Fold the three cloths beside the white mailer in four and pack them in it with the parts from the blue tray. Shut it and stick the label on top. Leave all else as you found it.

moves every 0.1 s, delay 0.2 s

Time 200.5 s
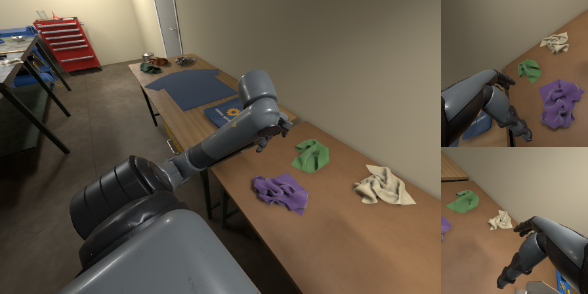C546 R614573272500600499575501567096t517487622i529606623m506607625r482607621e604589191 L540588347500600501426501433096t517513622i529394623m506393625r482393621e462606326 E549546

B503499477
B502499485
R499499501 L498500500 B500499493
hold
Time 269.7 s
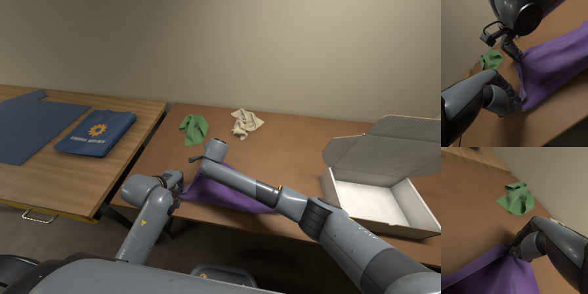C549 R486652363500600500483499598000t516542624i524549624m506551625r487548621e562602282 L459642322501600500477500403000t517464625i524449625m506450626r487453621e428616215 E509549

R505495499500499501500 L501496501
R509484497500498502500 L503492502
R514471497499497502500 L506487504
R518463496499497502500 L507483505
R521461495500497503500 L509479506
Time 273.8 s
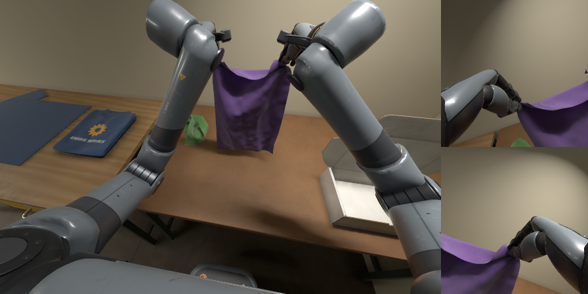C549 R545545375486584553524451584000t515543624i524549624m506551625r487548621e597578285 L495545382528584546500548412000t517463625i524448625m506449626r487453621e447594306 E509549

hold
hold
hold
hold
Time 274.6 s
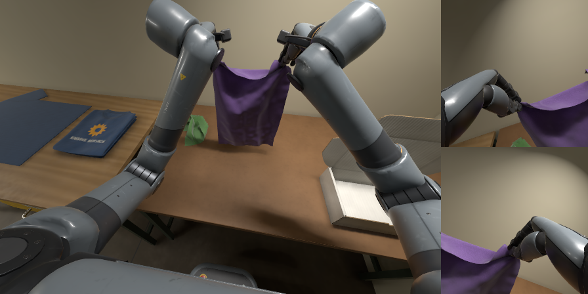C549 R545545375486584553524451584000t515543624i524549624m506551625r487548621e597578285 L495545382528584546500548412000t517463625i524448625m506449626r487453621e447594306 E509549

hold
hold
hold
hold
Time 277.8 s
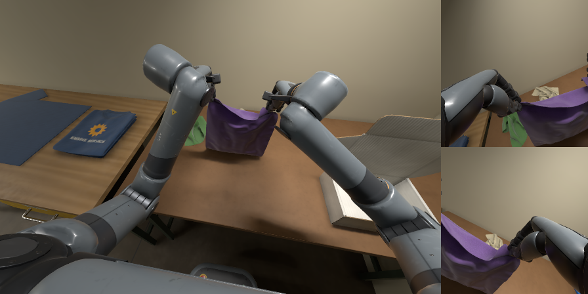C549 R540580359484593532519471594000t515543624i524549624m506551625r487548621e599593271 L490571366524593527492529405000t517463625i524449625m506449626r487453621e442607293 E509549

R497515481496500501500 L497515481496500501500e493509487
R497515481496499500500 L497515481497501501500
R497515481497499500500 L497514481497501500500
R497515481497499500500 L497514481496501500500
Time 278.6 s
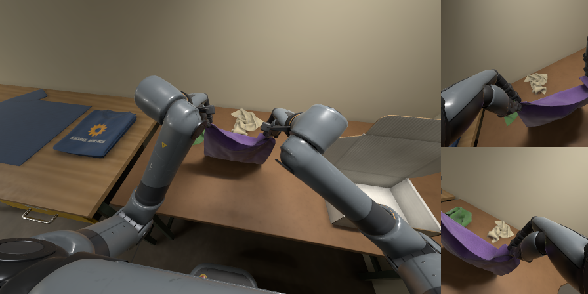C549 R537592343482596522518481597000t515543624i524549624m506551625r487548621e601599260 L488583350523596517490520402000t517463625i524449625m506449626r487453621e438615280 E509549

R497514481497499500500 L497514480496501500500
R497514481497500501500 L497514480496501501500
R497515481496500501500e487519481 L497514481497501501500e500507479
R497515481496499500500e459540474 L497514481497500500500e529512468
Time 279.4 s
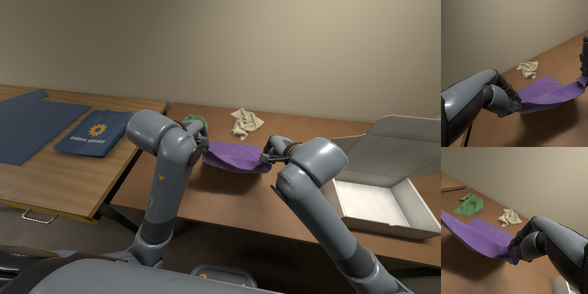C549 R535605326480597512515491598000t515543624i524549624m506551625r487548621e580619240 L485595333523597507488510401000t517463625i524449625m506449626r487453621e456623255 E509549

R498509489498500499500e457508478
Re485502494
hold
R501500500
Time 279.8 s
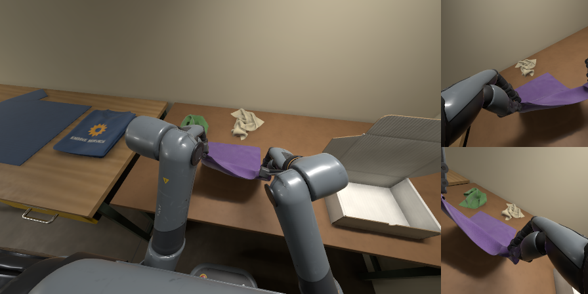C549 R534608321480598509515494599000t515543624i524549624m506551625r487548621e562624230 L485596332522597506488509401000t517463625i524449625m506449626r487453621e460622253 E509549

hold
hold
hold
R499499500 L499500500e504499498
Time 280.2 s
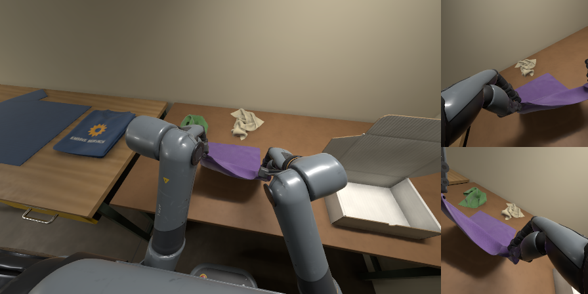C549 R534608321480598509515494599000t515543624i524549624m506551625r487548621e561624230 L485596332522597506488509401000t517463625i524449625m506449626r487453621e460622253 E509549

hold
hold
hold
R499500500
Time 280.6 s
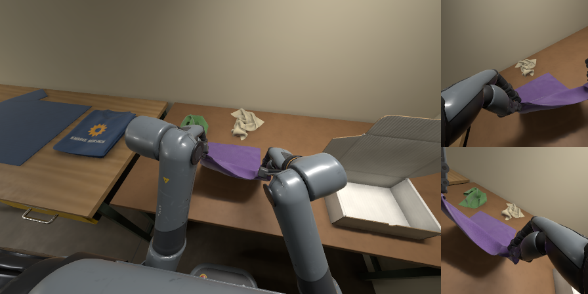C549 R534608321480598509515494599000t515543624i524549624m506551625r487548621e561624231 L485596332522597506488509401000t517463625i524449625m506449626r487453621e460622252 E509549

R499501503 L500502501
R500502507499500500500e504500509 L500505505499500501500e494501503
R500503513498499500500e510498517 L499510509498500501500e487502508
R500505520497499499500e516496523 L498515514497500502500e482502511
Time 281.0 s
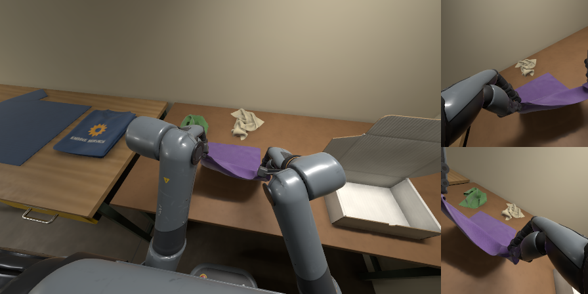C549 R534608322480598509515494599000t515543624i524549624m506551625r487548621e562624232 L485597333521597506488509401000t517463625i524449625m506449626r487453621e460622253 E509549

R500506523e519494525 L499517517496501502500e480501513
R500506523497500499500e515494523 L499517518496501502500e479500515
R501507522497499499500 L499515518497501502500e479499515
R501507522498499499500e505495518 L500514518497500501500e480498516
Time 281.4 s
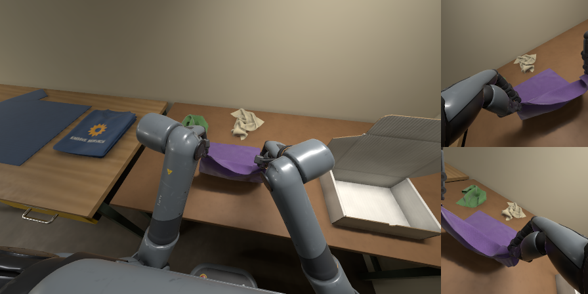C549 R534611331482598504514498599000t515543624i524549624m506551625r487548621e568622242 L484604339519598500486503401000t517463625i524449625m506449626r487453621e451623258 E509549

R500507521498500500500e511493518 L501513519497500501500e481497516
R501507521498500500500e512492517 L501512521498500501500e481495517
R502508521498500500500e506494514 L501511522498501500500e481494517
R502509521498500501500 L501510521498501500500e482494518
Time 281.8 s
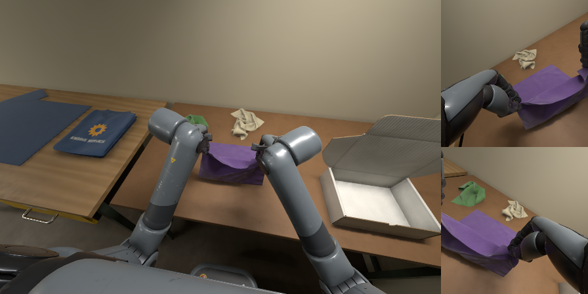C549 R534614340483599500514502599000t515543624i524549624m506551625r487548621e572619250 L484610348516599496486498401000t517463625i524449625m506449626r487453621e443621266 E509549

R500509520498499501500 L501510521498500500500e483493518
R500510519 L502510522498500500500e488492517
R502510519499500500500 L502511521498500500500e495494514
R502511519498500500500 L502512520498500500500
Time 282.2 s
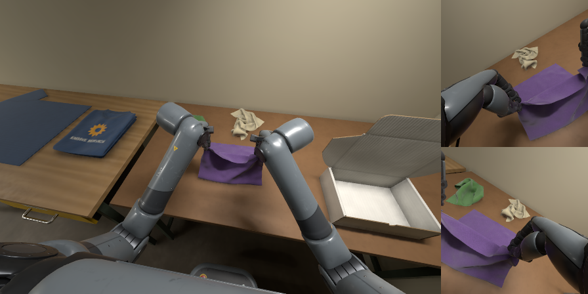C549 R534618349482598497513505599000t515543624i524549624m506551625r487548621e572617256 L485614357516598492486494401000t517463625i524449625m506449626r487453621e436618274 E509549

R502511518498499501500 L502513519498501500500
R501512518498499501500 L502514519498501500500
R501513518497500500500 L501515519498500501500
R501513518497500500500 L501515518498500501500
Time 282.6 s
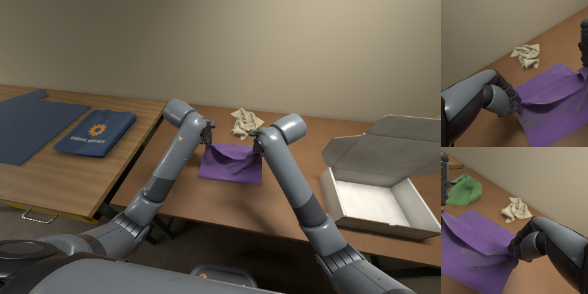C549 R535624358481598492512510599000t515543624i524549624m506551625r487548621e571615261 L486620367516598488485490402000t517463625i524449625m506450626r487453621e437616279 E509549

R502514517498500501500 L501516518498501500500
R502515516498500501500 L501516518498501500500
R501515516498499500500 L502517517497500500500
R501516516497499500500 L502517516497500500500
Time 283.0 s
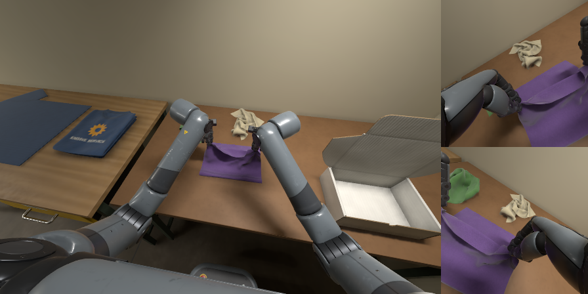C549 R536630364481597489512514598000t515543624i524549624m506551625r487548621e570613266 L486627373515598484484487402000t517464625i524449625m506450626r487453621e438613283 E509549

R502516515497500500500e502492511 L502517515498500501500
R502516514498500501500e504492510 L502518515498501501500
R502517513498499501500e505492510 L503518514498501500500
R502517512498499500500e504492511 L503519514498500500500
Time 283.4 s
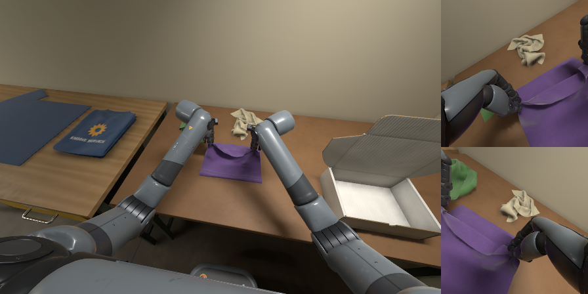C549 R536638371480597484510519598000t515543624i524549624m506551625r487548621e570609271 L487635381514597479483481403000t517464625i524449625m506450626r487453621e440611288 E509549

R502517512498500500500e500492510 L502519513497500500500
R502518512498500501500 L502520513497500501500
R501517510498500501500 L501518511498500501500
R501514507498500500500 L501514508
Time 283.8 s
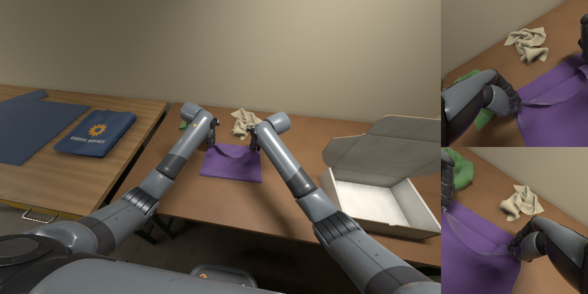C549 R537645376480596480509522597000t515543624i524549624m506551625r487548621e570606276 L488643386514596475483477404000t517464625i524449625m506450626r487453621e443607293 E509549

R500507504 L501508505
R500503501 L501503502500500500500
hold
hold
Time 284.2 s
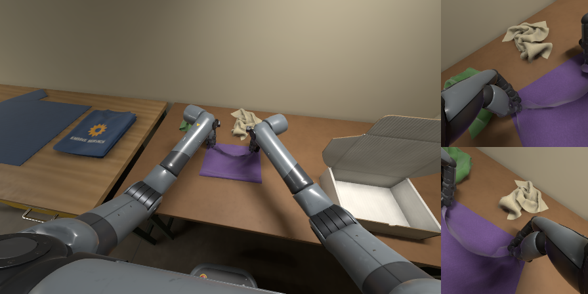C549 R537649378480596478509524597000t515543624i524549624m506551625r487548621e569605278 L488647389513596474483476404000t517464625i524449625m506450626r487453621e445606295 E509549

hold
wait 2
R501500500 L500500500
hold
hold
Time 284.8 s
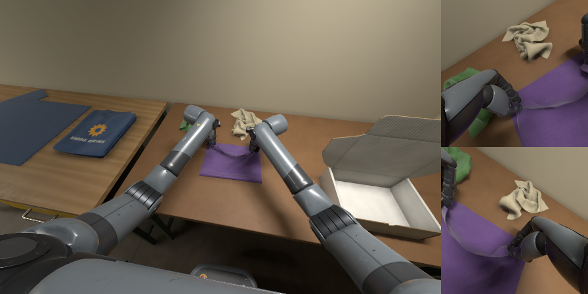C549 R537649378480596479509524597000t515543624i524549624m506551625r487548621e569605278 L488647389513596474483476404000t517464625i524449625m506450626r487453621e445606295 E509549

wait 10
R500500500501501499500 L500500500501499500500
R501501500502502498500 L499501500503498501500
R501502499504504497500 L499502500505497502500
R501502499505505496500 L499502501506495503500
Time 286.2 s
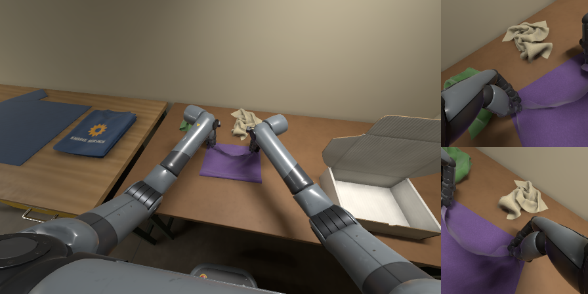C549 R538649378481596480511522597000t515543624i524549624m506551625r487548621e569605277 L488647389513596476485478404000t517464625i524449625m506450626r487453621e444607294 E509549

R501502499505505495500 L499502501506495503500
R501502500505505495500 L498503501507495503500
R501503500505506495500 L498503501507495503500
R501503500505505495500 L499503501506495503500e494504494
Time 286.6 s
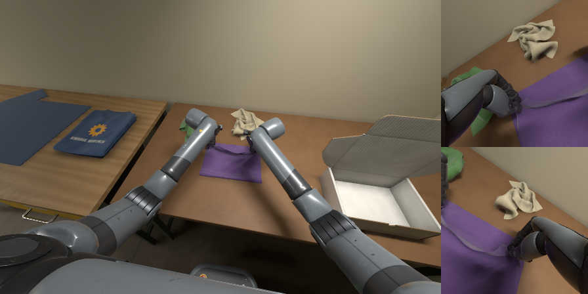C549 R538650378486598489520514597000t515543624i524549624m506551625r487548621e569608274 L487648390510598486492487401000t517464625i524449625m506450626r487453621e444609290 E509549

R501502499505504496500 L499501501505496502500
R501502499504503497500 L499502500504497501500
hold
hold
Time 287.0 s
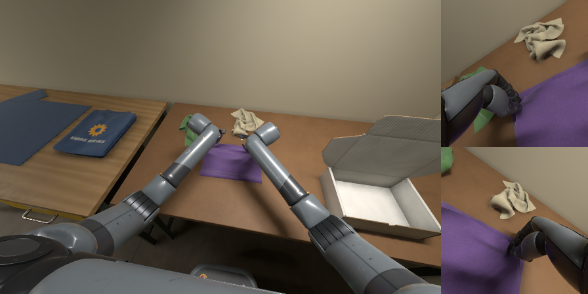C549 R539651378492600497526506596000t515545623i524550625m506549624r487548621e568609272 L486649390508600494499494400000t517464625i524449625m506450626r487453621e442611288 E509549

hold
L500500500500500501500
hold
Rt505522489i499485493m500495496r500502500 Lt503471487i499515493m500507495r500497500
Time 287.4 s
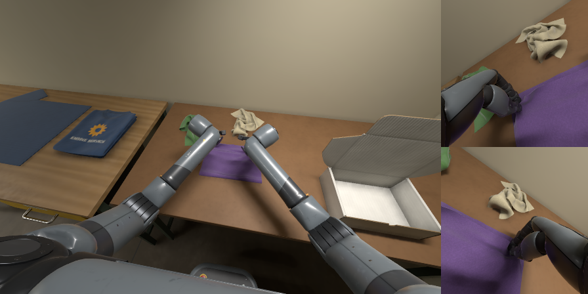C549 R539651378492600497527505596000t515545623i524550625m506549624r487548621e568610272 L487649390507600494499495400000t517464625i524449625m506450626r487453621e442611288 E509549

Rt503504497i500501499m500506499r499507500 Lt501489495i500497500m500494499r499490501
Rt502482500i502517500m500517501r498526502 Lt500511499i502484500m500483499r498481501
Rt501478501i502522500m500526503r498525500 Lt499520500i502478500m500479501r498479500
Rt500476501m500519500r498518499 Lt499522500i502481499m500485499r499486499
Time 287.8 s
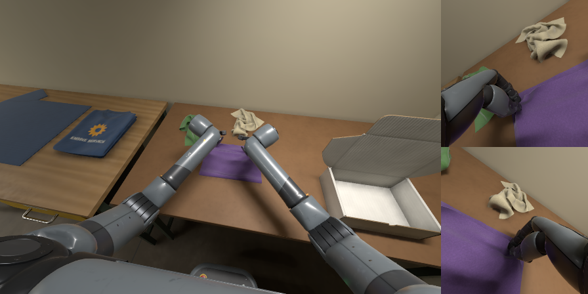C549 R539651378492600497527505596000t516542622i524555625m506556624r486558622e568610272 L487649390507600494499494400002t517462623i524444625m506442625r487443622e442611288 E509549

Ri501511500m500510499r499506498 Lt500511500m500491499r499492499
Rm500505499 Lr499494499
Rm500501500 Li500499500
hold
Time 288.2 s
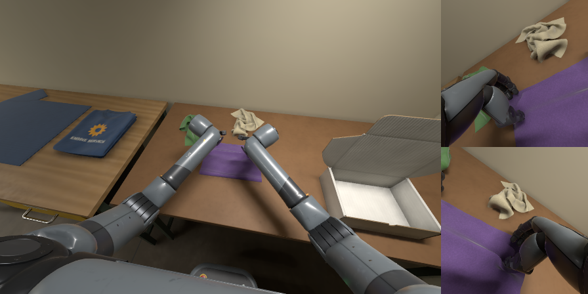C549 R539651378492600497527505596039t516519623i526575625m506575624r485575621e568610272 L487649390507600494499494400040t517482624i526425624m506426624r485427621e442611288 E509549

hold
L500500500
hold
R500501500 L500501500
hold
L500501500
R499501500
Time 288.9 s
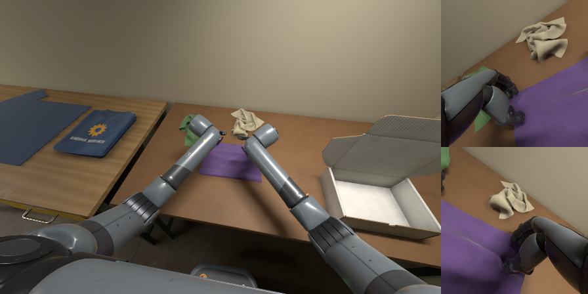C549 R539651378492600497527505596040t516518623i526575625m506575624r485575621e568610272 L486650390507600494499495400040t517482624i526425624m506425624r485425621e442611288 E509549

L500501500
Lm500500501
R500501500
Rm500500501 Lm500499501
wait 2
R500491499501499500500m500501501 L498492499501500499500
R500481499502497500500 L496482498503501499500
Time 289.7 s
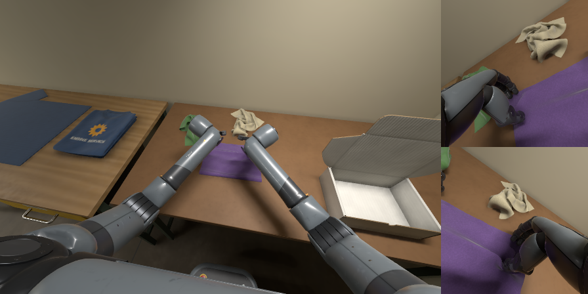C549 R539651379492600497527505596040t516518623i526575625m506575625r485575621e568610272 L486650391507600495499495400040t517482624i526425624m506425625r485425621e442611288 E509549

R501476499503496499500 L495476498504502500500
R501477499503496499500m500500499 L496477498503502500500
R500485499 L497486499
R500495500501499500500 L499495500
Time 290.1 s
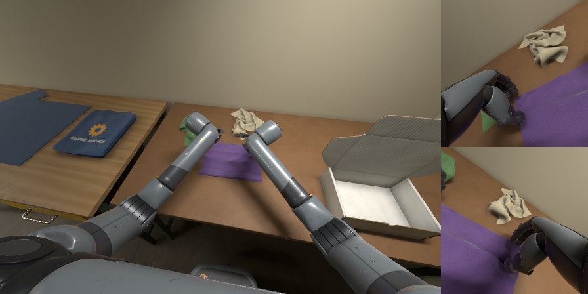C549 R539641378493600501521501598041t516518623i526575625m506575625r485575621e570610272 L485640390507600500497500400041t517482624i526425624m506424625r485425621e440611287 E509549

R500500501 L500500501500500500500
hold
R500499500t501497501i500503500m500503500r500503500 L500499500
R498497499500497500500t501492501i501508500m500508500r499509500 L497496499501501500500
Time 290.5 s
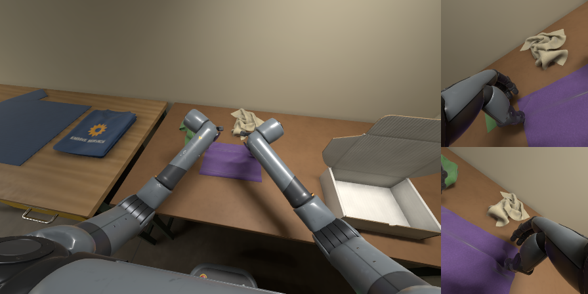C549 R539641378493600501521500598041t516518623i526575625m506576624r485575621e571609271 L485640390507600500497500400041t517482624i526425624m506424625r485425621e439611287 E509549

R497495498500492500500t500487500i501513500m500513500r499514500 L493493498501502500500
R495492497500488500500t500489500i501511500m500511500 L488490497501503500500
R494490496500485499500 L485488496501504501500
R493489496500484499500 L483487495501504501500
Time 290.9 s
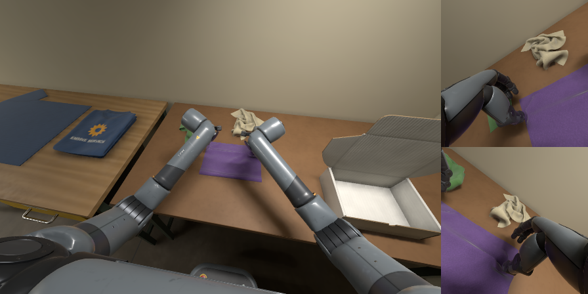C549 R538639377493600501511500599064t517507624i527587625m506588625r484588621e572609271 L482637389507600501494501400041t517482624i526425624m506424625r485425621e437612286 E509549

R493490495500483499500 L484487495502504501500
R492491495500483500500 L485487496502504501500
R492492496500484500500 L485488496501504500500
R492493496500484499500 L485488496501504500500
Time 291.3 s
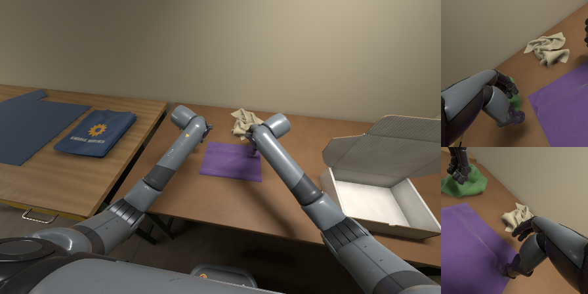C549 R535635375495600499485500599069t517504624i527589625m506590625r484590621e576607272 L475632387506600503488504401041t517482624i526425624m506424625r485425621e432612284 E509549

R492494496500483499500 L485489495501504501500
R491495496500483500500 L485490495502504501500
R491496496500483500500 L487491495502504500500
R492497495500484499500 L487491495501504500500
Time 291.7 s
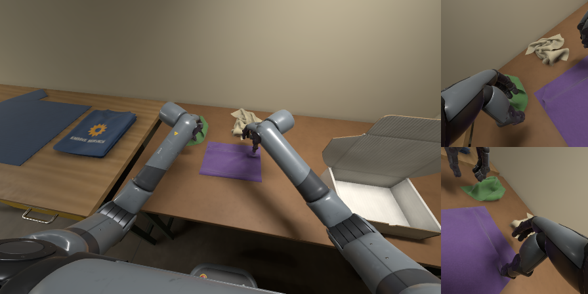C549 R531632374496600498461500592069t517504624i527589625m506590625r484590621e579605273 L468627385505600505482506402041t517482624i526425624m506424625r485425621e426612282 E509549

R491499495501484499500 L487492495501504501500
R490500495501483500500 L487493495502504501500
R491500496500483501500 L487493495502503500500
R491500496500484500500 L488494495501503500500
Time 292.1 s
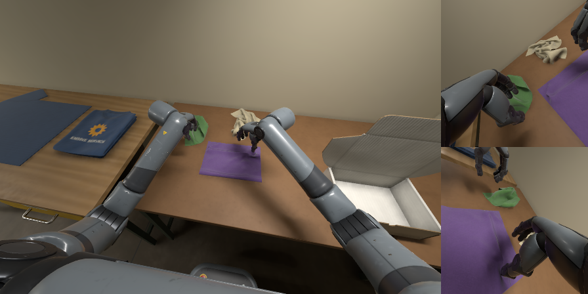C549 R527632371497600498437500577069t517504624i527589625m506590625r484590621e581603275 L462623383505600508475509403041t517482624i526425624m506424625r485425621e422611279 E509549

R490501495501484500500 L489493495501503500500
R489502495501483500500 L489494495501503500500
R489502496501483500500 L489494494501504500500
R489502495501484501500 L488494495501504500500
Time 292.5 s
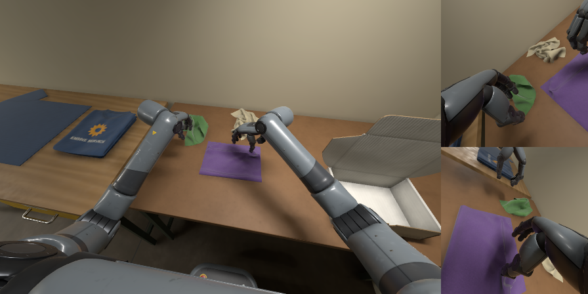C549 R523632370498600499421499562069t517504624i527589625m506590625r484590621e581600278 L458621381505599509471510405041t517482624i526425624m506424625r485425621e418611277 E509549

R489503495501484501500 L489495495501503500500
R488504495500483500500 L489496494502503500500
R488505495500483500500 L490496494502503500500
R488505495501484500500 L490497494501503501500
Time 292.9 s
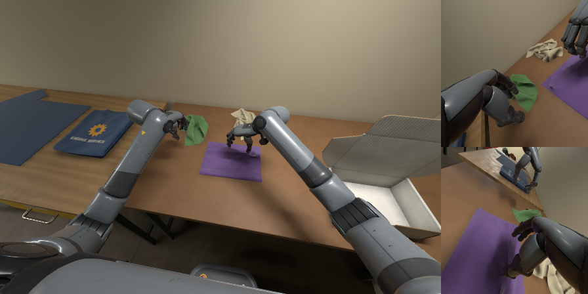C549 R518634368498600499408498540069t517504624i527589625m506590625r484590621e579598281 L453618379505599511466512407041t517482624i526425624m506424625r485425621e414611274 E509549

R488506496501485500500 L491497495501503501500
R490505497501487500500 L493497496501503500500
R493504497500490500500 L494499497
R496502498500495500500 L497500498500501500500
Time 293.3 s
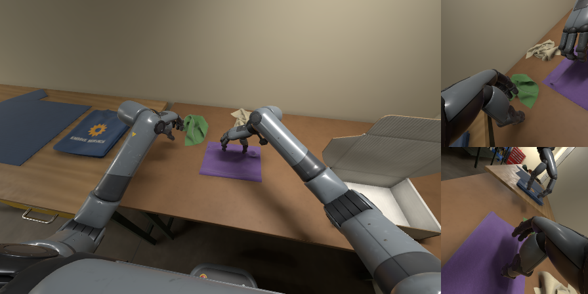C549 R513636366497600500401497517069t517504624i527589625m506590625r484590621e576596285 L449617376505599513462514409041t517482624i526425624m506424625r485425621e411610271 E509549

hold
hold
hold
hold
R500504500
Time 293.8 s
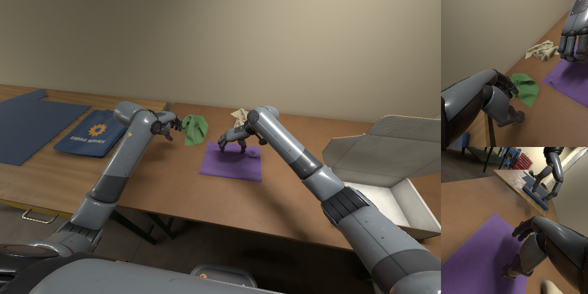C549 R512637365497600500401497514069t517504624i527589625m506590625r484590621e575595286 L449617376505599513461514409041t517482624i526425624m506424625r485425621e411610271 E509549

R500509500
R501514500
R501517500
R500518499
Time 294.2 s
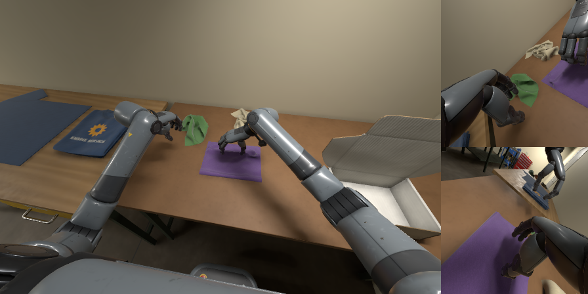C549 R512641365498600500401498514069t517504624i527589625m506590625r484590621e575596285 L449617376505599513461514409041t517482624i526425624m506424625r485425621e411610271 E509549

R500518499
R500514500501500500500
R501510500
R501505500
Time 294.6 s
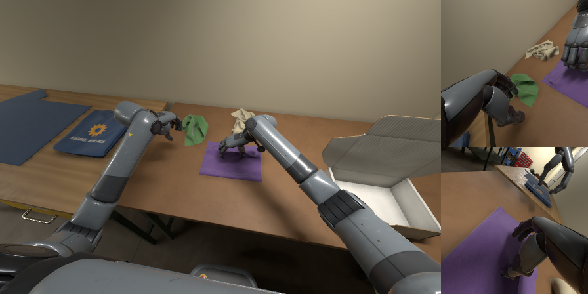C549 R512648365497600501401497514069t517504624i527589625m506590625r484590621e573597284 L449617376505599513461514409041t517482624i526425624m506424625r485425621e411610271 E509549

R500502500
hold
hold
hold
R501502500
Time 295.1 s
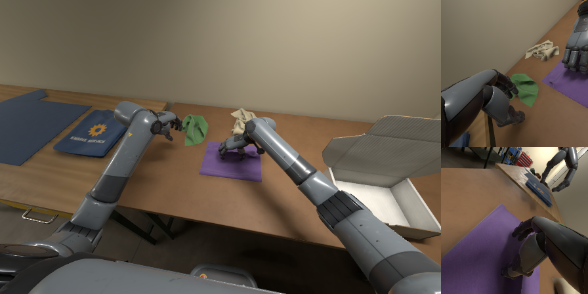C549 R512649365497600501401497514069t517504624i527589625m506590625r484590621e573598284 L449617376505599513461514409041t517482624i526425624m506424625r485425621e411610271 E509549

R501503499
R500504499
R500504500
R500504500
R500504500
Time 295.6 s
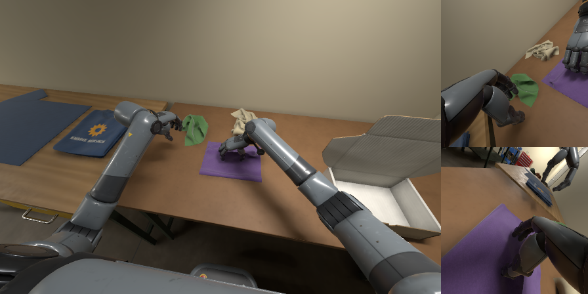C549 R513650365497600501401497514069t517504624i527589625m506590625r484590621e573598284 L449617376505599513461514409041t517482624i526425624m506424625r485425621e411610271 E509549

R500504500
R500500500
hold
hold
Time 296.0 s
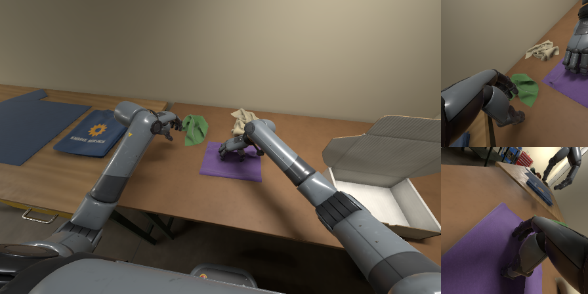C549 R513651365498600501401498514070t517503624i527589625m506590625r484590621e572598284 L449617376505599513461514409041t517482624i526425624m506424625r485425621e411610271 E509549

hold
hold
hold
Rm500498500r500498500
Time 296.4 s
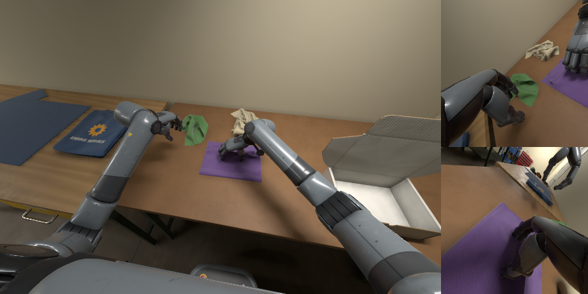C549 R513651365498600501401498514070t517503624i527589625m506590625r484590621e572598284 L449617376505599513461514409041t517482624i526425624m506424625r485425621e411610271 E509549

Rt500504500i500496500m500495500r501494500
Rm500495500
Rm500495500r500495500
Rt500504500i500496500m500495500r500495500
Rt500504500m500495500r500495500
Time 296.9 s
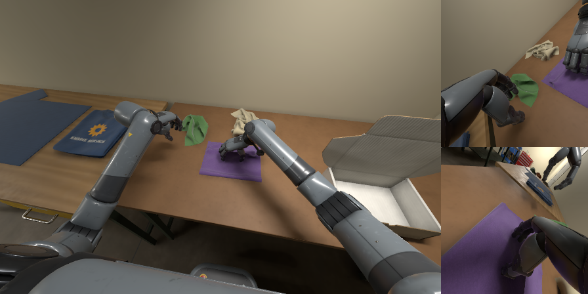C549 R513651365498600501401498514064t517505624i527586625m506585625r484584621e572598284 L449617376505599513461514409041t517482624i526425624m506424625r485425621e411610271 E509549

Rt500504500i500496500m500495500r500495500
Rt500504500i500496500m500495500r500495500
Rt500505500i500495500m500495500r500495500
Ri500495500m500495500r500495500
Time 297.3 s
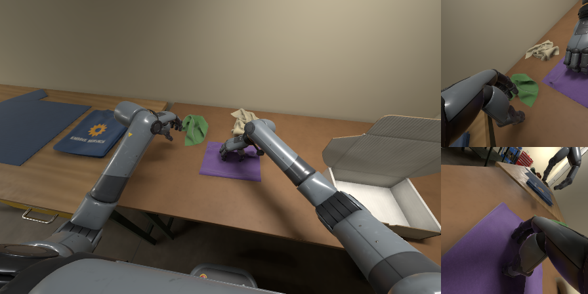C549 R513651365498600501401498514056t517508624i527582625m506579625r485578621e572598284 L449617376505599513461514409041t517482624i526425624m506424625r485425621e411610271 E509549

Rt500505500i500495500m500495500r500496500
Rt500505500i499494500m500495500r500496500
Rt500505500i499494500m500495500r500496500
Rt500505500i499494500m500495500r500496500
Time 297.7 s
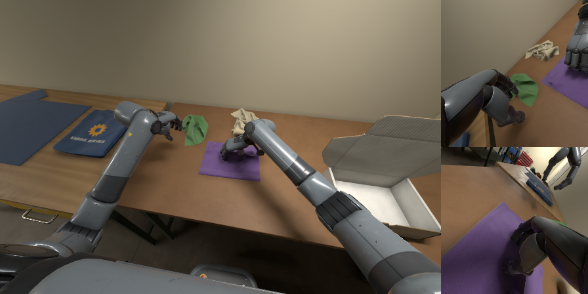C549 R513651365498600501401498514044t517513624i526574625m506572625r485572621e572598284 L449617376505599513461514409041t517482624i526425624m506424625r485425621e411610271 E509549

Rt500506500i499494500m500495500r500496500
R500502499t500506500i499494500m500495500r500496500
R500503499t500506500i499493500m500495500r500496500
R500503500t500507500i499493500m500495500r500496500
